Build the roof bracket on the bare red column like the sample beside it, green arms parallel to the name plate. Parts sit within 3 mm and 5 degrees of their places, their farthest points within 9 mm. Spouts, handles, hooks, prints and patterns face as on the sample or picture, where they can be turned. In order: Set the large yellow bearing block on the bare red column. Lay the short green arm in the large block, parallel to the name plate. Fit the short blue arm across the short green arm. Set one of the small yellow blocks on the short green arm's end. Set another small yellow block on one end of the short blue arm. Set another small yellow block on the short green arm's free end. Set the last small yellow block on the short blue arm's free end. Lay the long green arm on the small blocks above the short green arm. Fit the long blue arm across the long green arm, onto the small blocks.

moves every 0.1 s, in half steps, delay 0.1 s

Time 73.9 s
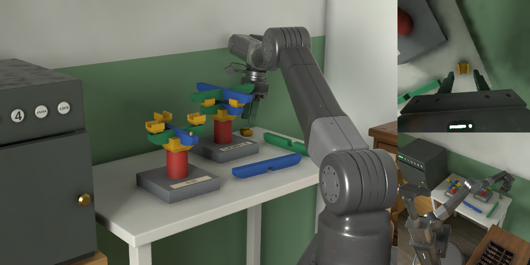C517 R545625687485599496472500596046e559554598

hold
R499508496499498501500
R497522494
R496536496
R493540495
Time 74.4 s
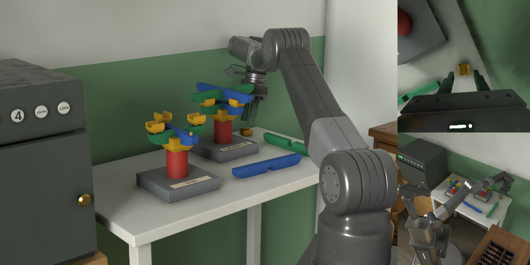C517 R545629687484599495471500596046e559555598

R494536497
R497526497
R500512497
hold
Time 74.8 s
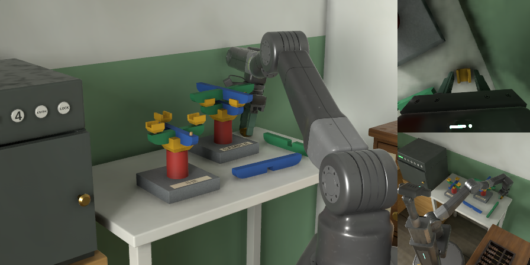C517 R543636687484599495471500596046e558557599

hold
R500496497500500500460
R500498497500500500460
R500498497500500500460
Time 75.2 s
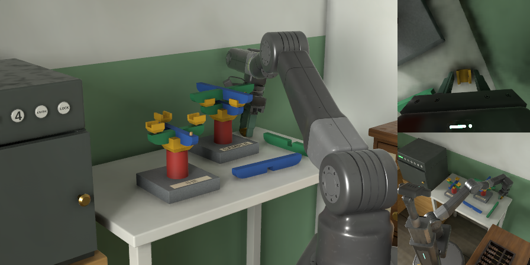C517 R543636687484599495471500596045e558557599

hold
R501496499500500500490
R501498499500500500490
R501498499500500500490
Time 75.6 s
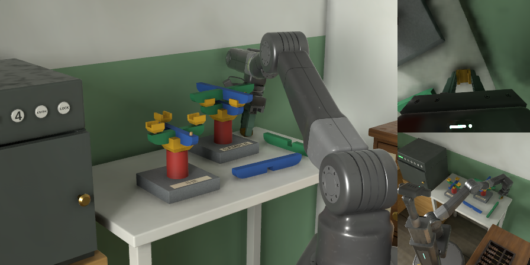C517 R543636687485599495471501596031e558557599

hold
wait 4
R500484497
R499468496
R497446494500502500500
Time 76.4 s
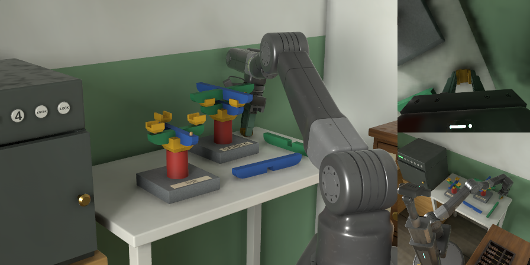C517 R543634687485599494471501596031e558556599

R495428494500504500500
R489410488500512500500
R481398482500520500500
R472396472500524500500
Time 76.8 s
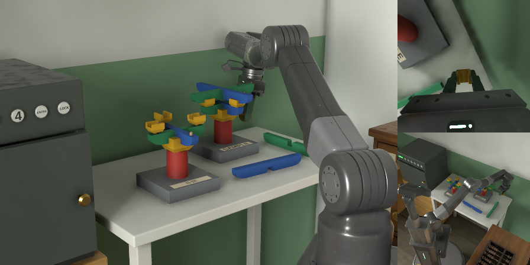C517 R541618685484599496477501597031e558549594

R466400463500526500500
R463406453500528500500
R459414446500528500500
R455424433500528500500
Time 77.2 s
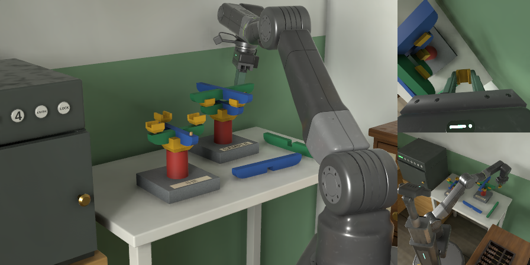C517 R534597677484599499498500600031e555535583

R454434423499528499500
R456446413499526499500
R456456407500526500500
R459466402500528500500
